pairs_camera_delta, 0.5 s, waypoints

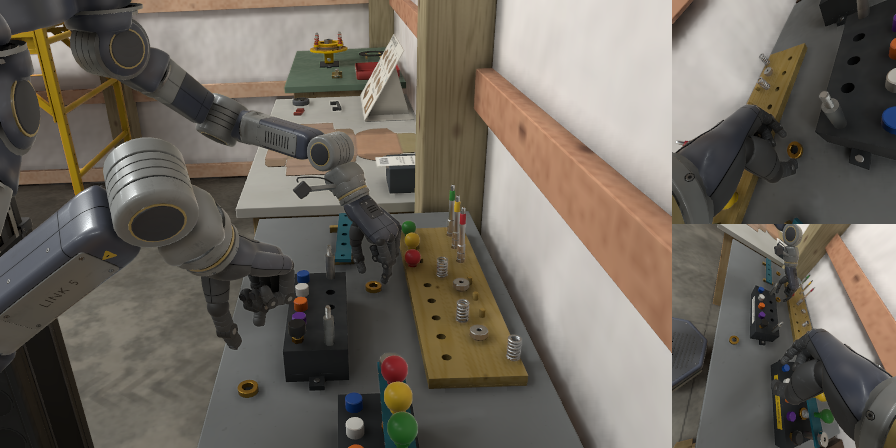R -99 113 669, 4 90 43, 48 -40 78, 17, tips 15 24 124, 15 69 125, 7 43 74, -10 40 66, -21 39 59. L 68 89 1114, 4 90 43, -71 -28 65, 24, tips 15 -20 124, 15 -74 125, 7 -43 74, -10 -40 66, -21 -39 60. Base. Camera 598, -4 -90 -43

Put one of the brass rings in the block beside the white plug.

R: position x=+0 y=+0 z=+0 rotation rx=+0.1 ry=+0.0 rz=+0.0 grip=+1 thumb thumb_x=+0 thumb_y=+0 thumb_z=+0 index index_x=+0 index_y=+0 index_z=+0 middle middle_x=+0 middle_y=+0 middle_z=+0 little little_x=+0 little_y=+0 little_z=+0 | L: position x=+0 y=+6 z=+3 rotation rx=+0.0 ry=-0.1 rz=-0.2 grip=+1 thumb thumb_x=+0 thumb_y=+0 thumb_z=+0 index index_x=+0 index_y=+0 index_z=+0 middle middle_x=+0 middle_y=+0 middle_z=+0 ring ring_x=+0 ring_y=-1 ring_z=+0 little little_x=+1 little_y=+0 little_z=+0
